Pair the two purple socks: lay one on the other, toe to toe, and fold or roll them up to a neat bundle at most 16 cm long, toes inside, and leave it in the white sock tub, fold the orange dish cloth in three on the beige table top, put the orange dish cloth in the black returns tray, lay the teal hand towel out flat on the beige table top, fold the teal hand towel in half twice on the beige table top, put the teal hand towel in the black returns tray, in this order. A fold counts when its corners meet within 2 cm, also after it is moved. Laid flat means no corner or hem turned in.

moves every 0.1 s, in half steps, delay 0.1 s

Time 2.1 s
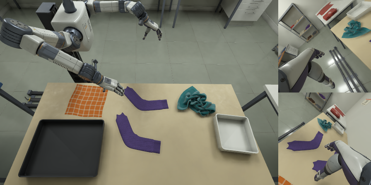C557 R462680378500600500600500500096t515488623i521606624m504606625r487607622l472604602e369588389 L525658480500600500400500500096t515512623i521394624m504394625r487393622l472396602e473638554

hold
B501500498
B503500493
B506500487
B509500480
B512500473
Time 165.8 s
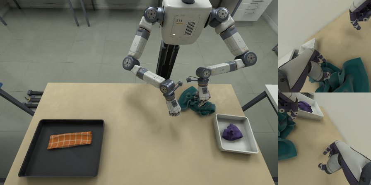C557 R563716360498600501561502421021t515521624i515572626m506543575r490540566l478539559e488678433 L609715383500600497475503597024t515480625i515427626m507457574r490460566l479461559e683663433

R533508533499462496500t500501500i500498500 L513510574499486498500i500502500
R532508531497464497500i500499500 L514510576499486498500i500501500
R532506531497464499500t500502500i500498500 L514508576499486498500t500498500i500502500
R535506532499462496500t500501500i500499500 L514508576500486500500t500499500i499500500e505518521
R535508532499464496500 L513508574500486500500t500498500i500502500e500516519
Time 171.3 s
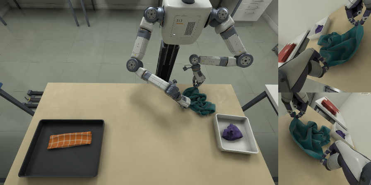C557 R584727377507600498598493483000t516538623i517555624m506545563r490543556l478542551e495680432 L618727423504600494447507585000t515461623i516444624m507455563r490457556l478458551e683668437

L499500503
R503500501 Lt501486495i502513495
hold
Lt501485495
hold
R494486500499506498500 L502486493500502500500
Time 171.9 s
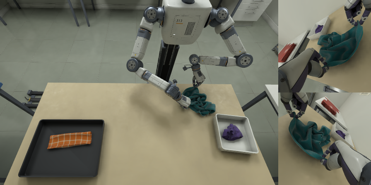C557 R584727377507600498598493483000t516538623i516555624m506545563r490543556l478542551e495680432 L618727423504600494447507585000t515461624i516445624m507455563r490457556l478458551e683668437

R485460501501518496500e468490507 L504460482497506499500
R475436502500528494500 L505436473495510498500
R472422504498534494500 L508424468494514496500
R470420504498536494500 L507418466495514491500e514448472
R471420502497538492500 L506418464499514485500e494422445
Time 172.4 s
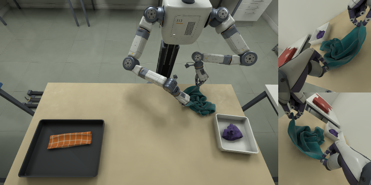C557 R579713378510599495592489463000t515539623i516555624m506545563r490543556l478542551e485678435 L619713417505599490454511588000t515461624i516444624m507455563r490457556l478458551e687658433

R471418502497538492500 L506418462507512483500e485392431
R471416502495536493500 L506418462515512482500t501485494e491382444
R472414504495536493500 L503414461517512488500e498374463
R474412505494536494500 L504410463513514494500e504366482
R473408503493536492500e495496498 L504406463507514495500e513378500
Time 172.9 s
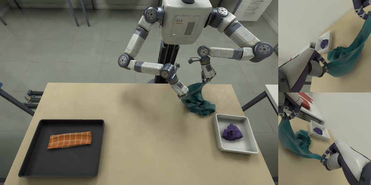C557 R572693378514598488576482437000t515539623i516555624m506545563r490543556l478542551e480676438 L621693409517599497465509593000t516461624i516444624m507455563r490457556l478458551e685634422

R475406502491534493500e500490489 L504404463499514496500e517408513
R475404502489534493500e504484482 L501402461491514499500e521432522
R477402502489534493500 L499402462487514500500e524446526
R480400503488532491500 L498400463484514501500e520452527
R482400502487530492500 L498400463478514503500e521458531
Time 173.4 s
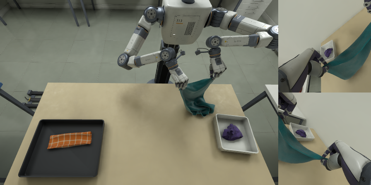C557 R565665378515595473548469418000t514539623i516555624m506545563r490543556l478542551e481672433 L621665397518598490479514597000t516461624i516444624m507455563r490457556l478458551e690608427

R481402500485530495500 L498400465473514507500e523464536
R481402500483530495500 L498402465472516510500e532474542
R482402502483530495500 L499404466470516511500e532482542
R484408503484528497500 L498410469467516509500e527496535
R485410501484528497500 L498412469467516507500i503514494e523504530
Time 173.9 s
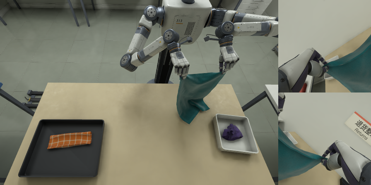C557 R560641378512590458525456413000t514539623i516555624m506545563r490543556l478542551e487664423 L620641388509594468490533594000t516460624i516444625m507455563r490457556l478458551e696602435

R485412499485528499500i502487495 L497412467470514504500e519498525
R485414501487526498500 L498414469473512503500e512490521
R487420500487524500500e487388464 L496418472479510501500
R490440501489518500500e459376480 L497440478487508500500
R489470500494510500500e465426495 L497470491
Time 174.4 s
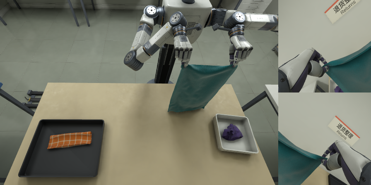C557 R556616378501583444502444417000t513539623i516555624m506545563r490543556l478542551e489638411 L619616378501583444499556583000t517460623i517444625m507455563r490457556l478458551e701600441

hold
hold
L501502497
hold
R501500502
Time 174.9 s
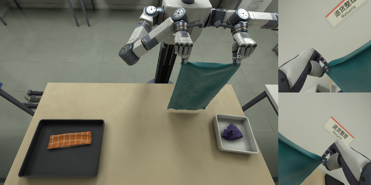C557 R555614378500582443500442418000t513539623i516555624m506545563r490543556l478542551e488635411 L619614378500582443500557582000t517460623i517444625m507455563r490457556l478458551e701600441

L500502500
hold
hold
L502500499
hold
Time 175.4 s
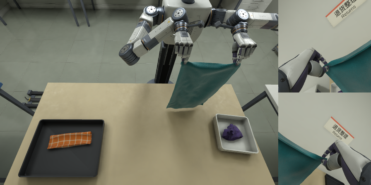C557 R555614378500582442500442418000t513539623i516555624m506545563r490543556l478542551e488635411 L619615377500582443500557582000t517460623i517444625m507455563r490457556l478458551e701600441

hold
hold
hold
hold
hold
